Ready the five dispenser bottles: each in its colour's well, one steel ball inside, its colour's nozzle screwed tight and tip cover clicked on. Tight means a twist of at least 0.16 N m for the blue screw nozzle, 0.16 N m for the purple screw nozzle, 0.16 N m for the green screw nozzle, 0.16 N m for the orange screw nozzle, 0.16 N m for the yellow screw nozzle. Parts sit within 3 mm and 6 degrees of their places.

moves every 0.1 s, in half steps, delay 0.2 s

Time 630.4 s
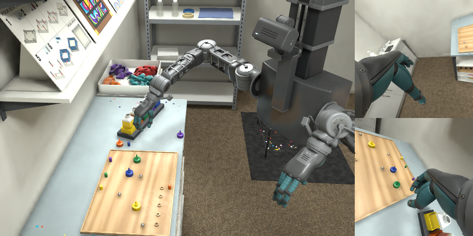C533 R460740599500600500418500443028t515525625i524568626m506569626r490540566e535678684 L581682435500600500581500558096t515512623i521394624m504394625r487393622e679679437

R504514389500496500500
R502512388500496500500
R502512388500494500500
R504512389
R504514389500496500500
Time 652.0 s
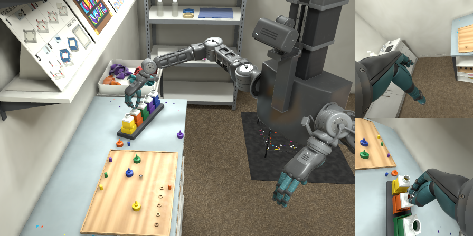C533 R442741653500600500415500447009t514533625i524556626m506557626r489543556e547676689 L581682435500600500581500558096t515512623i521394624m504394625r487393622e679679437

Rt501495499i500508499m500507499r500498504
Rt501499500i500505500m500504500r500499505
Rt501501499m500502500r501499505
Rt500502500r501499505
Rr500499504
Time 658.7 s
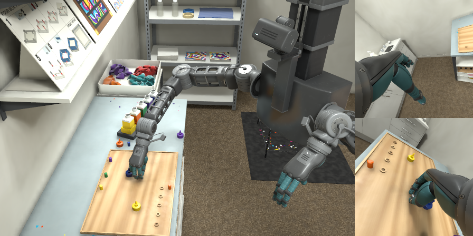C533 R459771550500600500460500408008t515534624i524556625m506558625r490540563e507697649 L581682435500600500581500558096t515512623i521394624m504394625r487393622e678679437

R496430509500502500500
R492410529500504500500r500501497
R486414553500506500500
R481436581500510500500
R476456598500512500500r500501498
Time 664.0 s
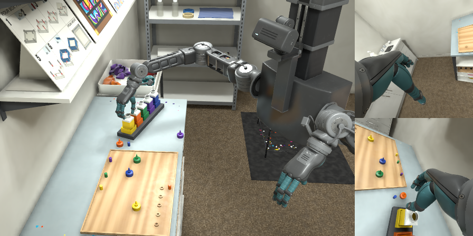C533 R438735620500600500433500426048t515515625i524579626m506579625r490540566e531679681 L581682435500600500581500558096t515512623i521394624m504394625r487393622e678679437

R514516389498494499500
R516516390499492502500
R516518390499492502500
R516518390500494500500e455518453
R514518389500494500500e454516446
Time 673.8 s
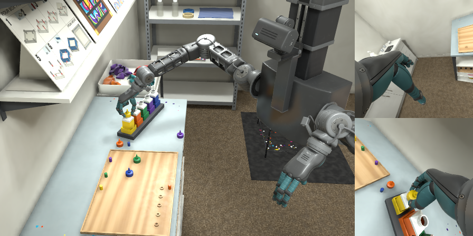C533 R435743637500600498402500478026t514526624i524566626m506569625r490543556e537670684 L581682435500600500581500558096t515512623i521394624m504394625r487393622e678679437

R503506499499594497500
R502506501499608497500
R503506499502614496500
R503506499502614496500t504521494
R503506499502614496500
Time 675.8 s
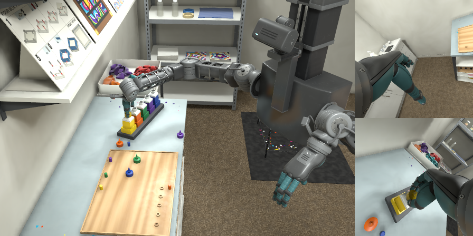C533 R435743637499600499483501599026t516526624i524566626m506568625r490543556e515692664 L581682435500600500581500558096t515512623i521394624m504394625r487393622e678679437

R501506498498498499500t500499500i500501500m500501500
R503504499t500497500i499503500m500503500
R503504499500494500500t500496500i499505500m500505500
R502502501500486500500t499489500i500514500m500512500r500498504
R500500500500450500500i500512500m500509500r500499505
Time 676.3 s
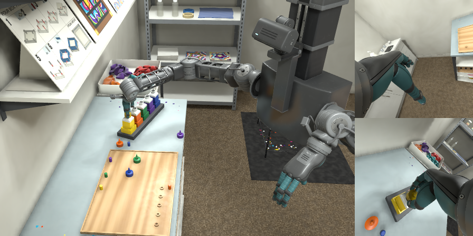C533 R435744637500600498482502598031t516523625i524568626m506570625r490543556e515692665 L581682435500600500581500558096t515512623i521394624m504394625r487393622e678679437

R499498502501414503500t499494500i500507500m500505500r500499505
R501500503501394503500t500499500i500501500r500499506
R502500501501390503500i500499500
R500498500499388502500r500499504
R500498500499392502500
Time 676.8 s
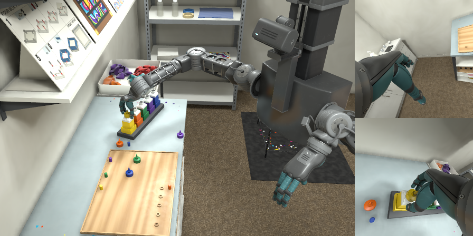C533 R435744637500600499428501569051t515514625i524580626m506580625r490541563e524684675 L581682435500600500581500558096t515512623i521394624m504394625r487393622e678679437

R500496500499406502500
R500498500499418502500
R499498502499426502500
R498498504499432502500
R499498502499436502500
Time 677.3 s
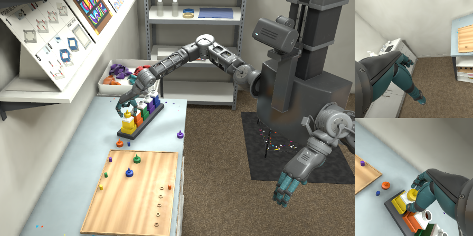C533 R435744637500600499400500491051t515514625i524580626m506580625r490540566e535671683 L581682435500600500581500558096t515512623i521394624m504394625r487393622e678679437

R497500501499438502500
R497500501499436502500
R500500500499430502500
R501500498501426503500
R501500498501420503500
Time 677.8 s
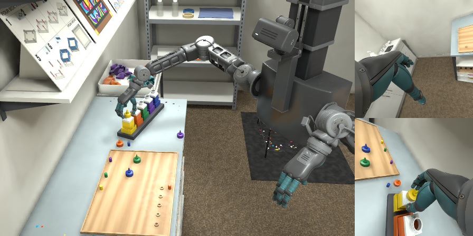C533 R435744637500600499422499438051t515514625i524580626m506580625r490540566e535672683 L581682435500600500581500558096t515512623i521394624m504394625r487393622e678679437

R498500499502406501500
R498500499502396501500
R499500497501392503500
R501502498500412500500
R503502499501450498500
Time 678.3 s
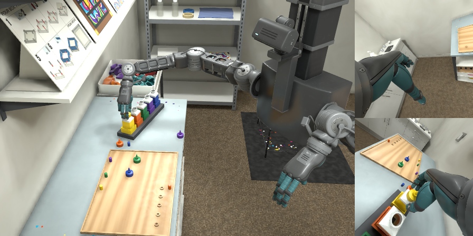C533 R435744637499600498492498400051t515514625i524579626m506580625r490540566e523684674 L581682435500600500581500558096t515512623i521394624m504394625r487393622e678679437

R502502501503482499500
hold
hold
hold
R497500501503502499500t500511500i500489500m500489500
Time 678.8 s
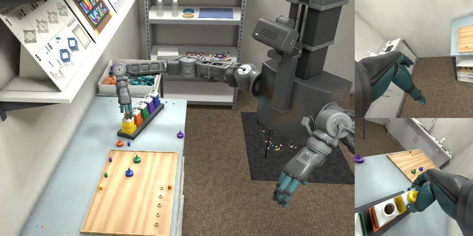C533 R435744637499600498524498403051t515514625i524579626m506580625r490540566e514690663 L581682435500600500581500558096t515512623i521394624m504394625r487393622e678679437

R497498503504502500500t500512500i500488500m500488500
R497498501504502500500t500512500i500487500m500488500
R499498502503504499500t500511500m500489500
R499500502t500501499i499498499m500499499
R499500502500512500500t501509497i499496498m500496498r500500499
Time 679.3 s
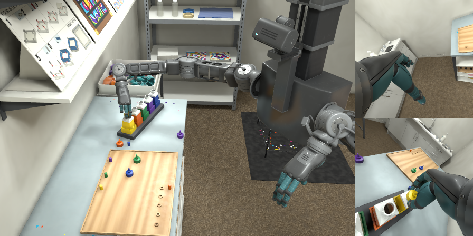C533 R435744637500600500523500403029t515524625i524567626m506568626r490540566e513690663 L581682435500600500581500558096t515512623i521394624m504394625r487393622e678679437

R499502502500548500500t502518494i498492497m500493496r500500497
R499500502500586500500t502523493i499489497m500490496
R501500503498606499500r500500497
R502500501498608499500m499489496r500500497
R502500501498596499500t503520494r500500497
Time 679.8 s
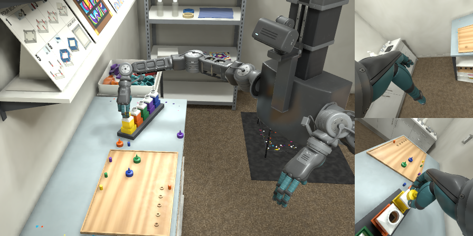C533 R435744637501600501481501402026t514526624i524566625m507568625r490540563e520686672 L581682435500600500581500558096t515512623i521394624m504394625r487393622e678679437

R502500501498582499500t504520494r500500497e542464529
R500500500500574500500
R500500500500570500500r500501497
R503502499500568500500
R501500498498566499500
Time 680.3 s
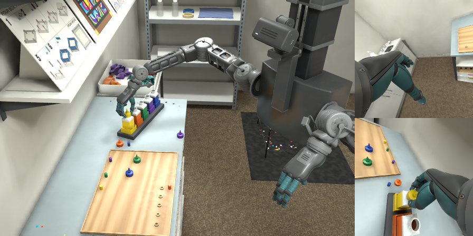C533 R435744637502600500417502444026t514526624i525566625m506568625r490540559e534674682 L581682435500600500581500558096t515512623i521394624m504394625r487393622e679679437

R501500498498568499500r500501499
R500500500500572500500
R500500500500576500500
R498500499500586500500i497489497r500501499
R498500499501600498500
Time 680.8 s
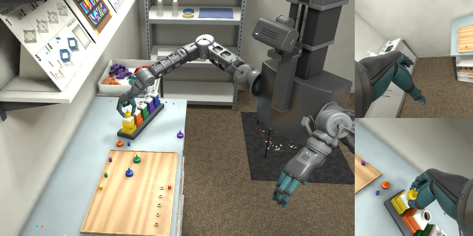C533 R435744637502600499400502502026t515526624i525566625m506568625r490542557e535671683 L581682435500600500581500558096t515512623i521394624m504394625r487393622e679679437

R498502499501608498500
R500502500501612498500
R500500500501598498500
R501502498501570498500
R500502500501546498500
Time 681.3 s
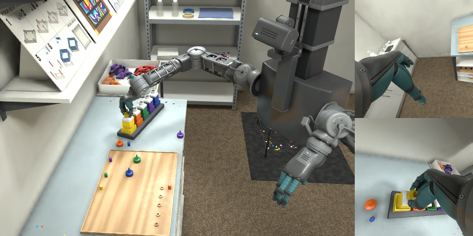C533 R435744637501600497440503580026t515526624i524566625m506568625r490543556e524683675 L581682435500600500581500558096t515512623i521394624m504394625r487393622e679679437

R502502501501538498500
R500500500499538497500
R500500500499538497500
R500502500501528498500
hold
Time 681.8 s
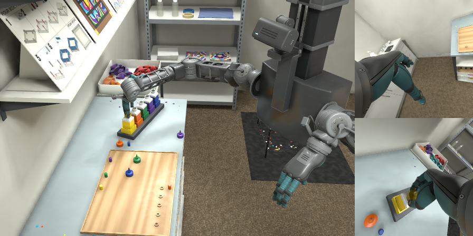C533 R435744637501600496478504598026t515526624i524566625m506568625r490543556e516692666 L581682435500600500581500558096t515512623i521394624m504394625r487393622e679679437

R501500498500504500500
hold
hold
R500500500t503518495i499491497m500491497
R500500500500498500500t501507498i499496499m500496499
Rt500499500i500501500m500501500
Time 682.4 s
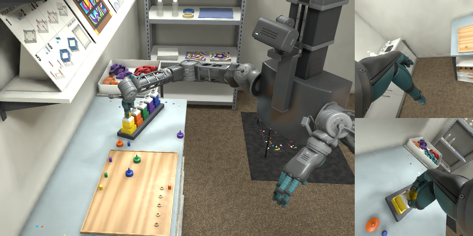C533 R435744637501600497488503599026t515526624i524566625m506568625r490543556e514694663 L581682435500600500581500558096t515512623i521394624m504394625r487393622e679679437

R499500502500496500500t500497500i500503500m500503500
R500500500500494500500t500496500i500505500m500505500
R502500501500486500500t500490500i500512500m500511500r500499504
R500500500499450502500i500510500m500509500r500498506
R499500502500412504500t500494500r500497507
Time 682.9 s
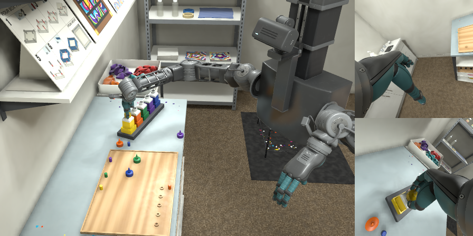C533 R435744637501600497484503599035t515521624i524571625m506572625r490543556e515694664 L581682435500600500581500558096t515512623i521394624m504394625r487393622e679679437

R501500503500392504500m501501500r500499505
R502500501499388502500r500500504
R501498498498388504500e562424548
R500498500498390504500
R502498501498404504500t500501500r500500501
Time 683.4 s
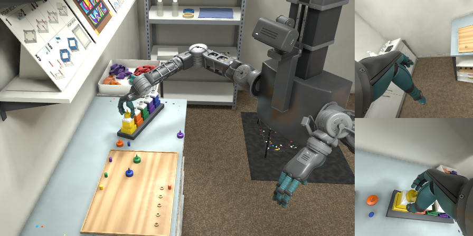C533 R435744637501600498417502556051t515514624i524579625m507579625r490540565e526680677 L581682435500600500581500558096t515512623i521394624m504394625r487393622e679679437

R502498501498418504500
R500498500498426504500
R497498501498430504500
R497498503498436504500
R499500502499438502500
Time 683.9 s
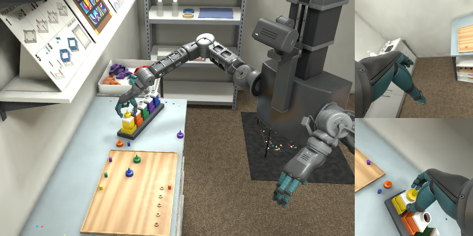C533 R435744637501600498402501481050t515514624i524579625m507579625r490540566e536669683 L581682435500600500581500558096t515512623i521394624m504394625r487393622e678679437

R499500502499436502500
R500500500499432502500
R498500499499428502500
R499500497498420504500
R499500497500404504500
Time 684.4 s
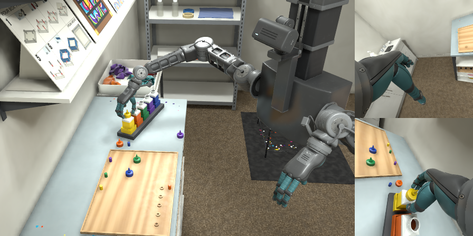C533 R435744637501600497429498430050t515514624i524579625m507579625r490540566e534674682 L581682435500600500581500558096t515512623i521394624m504394625r487393622e678679437

R500500500500394504500
R500502500501392503500
R501502498501408503500
R501502498502444501500
R502502501503478499500
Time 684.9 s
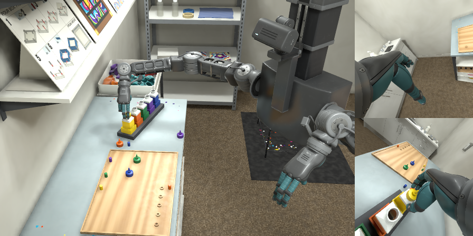C533 R435744637500600496508496400050t515514624i524580625m507579625r490540566e519687670 L581682435500600500581500558096t515512623i521394624m504394625r487393622e678679437

hold
hold
hold
R500500500504502500500t500509500i500491500m500491500
R501498498506502500500t500512500i500488500m500488500
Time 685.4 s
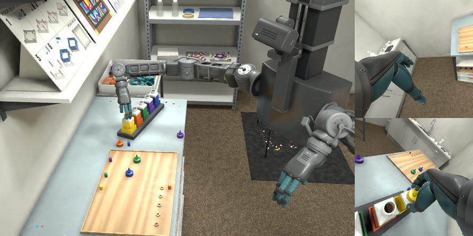C533 R435744637501600496524496403050t515514624i524580625m507579625r490540566e513691662 L581682435500600500581500558096t515512623i521394624m504394625r487393622e678679437

R501498498506504500500t500511500i500488500m500488500
R503500499t500510500i500488500m500488500
R502502501502504501500t500499500i499500500m500499500
R499502502500512500500t501508498i499499499m499497498r500500499
R499502502501548498500t502517495i499496498m499494496r500500497
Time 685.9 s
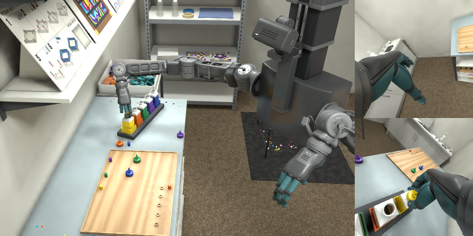C533 R435744637500600500522500402028t514523625i524566626m507567627r490540566e514690663 L581682435500600500581500558096t515512623i521394624m504394625r487393622e678679437

R499502502501586498500t503522494i499491498m499490496
R501500503501606498500t502520494i499491497r500500497
R502500501498608499500t502520494i499489497m500488496r500500497
R502500501498596499500e559448545
R501500503498584499500r500500497
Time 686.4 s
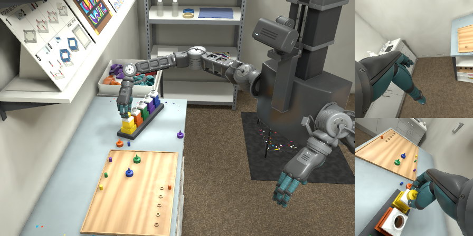C533 R435744637502600501462502407027t514526624i524567625m506568625r490540562e524683675 L581682435500600500581500558096t515512623i521394624m504394625r487393622e678679437

R500500500500578500500
R502500501501572498500r500501497
R502502501501568498500
R500502500501568498500
R501502498501572498500t503520494r500501498e498500499
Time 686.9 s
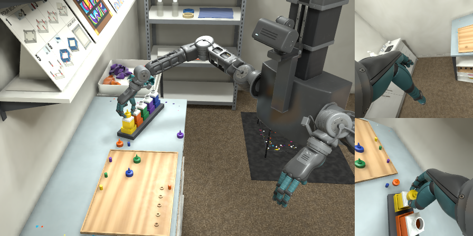C533 R435744637503600499410503456026t514526624i524566625m507568625r490541558e535672683 L581682435500600500581500558096t515512623i521394624m504394625r487393622e678680437

R501502498501576498500
R500502500500580500500
R500502500501592498500
R500502500502604496500
R501502498502612496500
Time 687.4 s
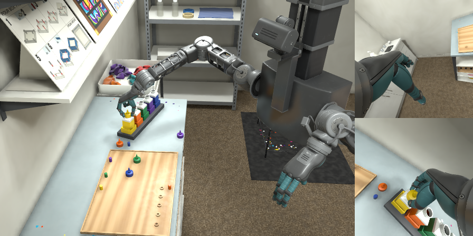C533 R435744637503600498402503521026t515526624i524566625m507568625r490542556e533672682 L581682435500600500581500558096t515512623i521394624m504394625r487393622e678679437

R502502501502612496500
R503502499502588496500
R502502496502560496500
R501502498502542496500
R501502498499538497500
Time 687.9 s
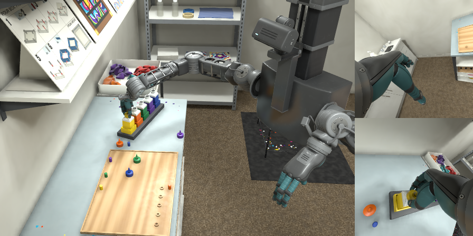C533 R435744637502600496454504589026t515526624i524566625m507568625r490542556e521688672 L581682435500600500581500558096t515512623i521394624m504394625r487393622e678679437

R503502499499538497500
R503502499501536498500
R501502498501524498500
hold
R500502500500502500500
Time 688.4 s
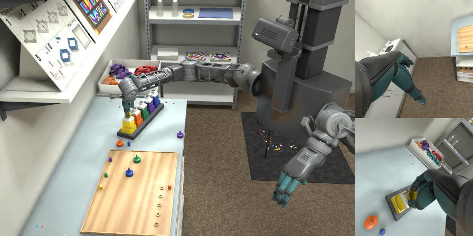C533 R435744637502600496486504599026t515526624i524566625m507568625r490542556e515694664 L581682435500600500581500558096t515512623i521394624m504394625r487393622e678679437

hold
hold
Rt502515496i498493498m499492497r500501500
Rt501504499i500498499m500498499r500501500
R502500501500498500500t500499500i500501500m500501500r500499500
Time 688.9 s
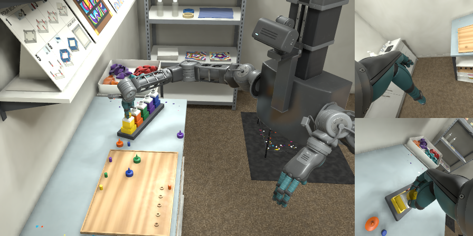C533 R435744637502600496488504599027t515526624i524566625m507568625r490542556e514695663 L581682435500600500581500558096t515512623i521394624m504394625r487393622e678679437

R502500501500496500500t500497500i500503500m500504500r500499500
R500500500498494499500t500495500i500506500m500505500r500499501
R500502500498486499500t500489500i500513500m500511500r500499505
R499500502499450502500t500492500i500510500m500508500r500499506
R499500502498412504500r500499506
